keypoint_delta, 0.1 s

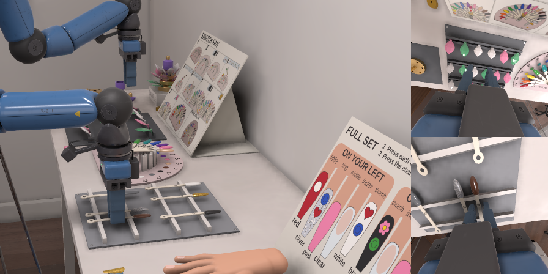R -171 571 1264, 0 100 0, 27 0 -96, 20. L -214 460 1962, 1 100 0, 27 0 -96, 31. Base. Camera 594, 0 31 95, 100 -1 0

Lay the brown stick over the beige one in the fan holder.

R500500500506500480495500519 L500500500 B500500500
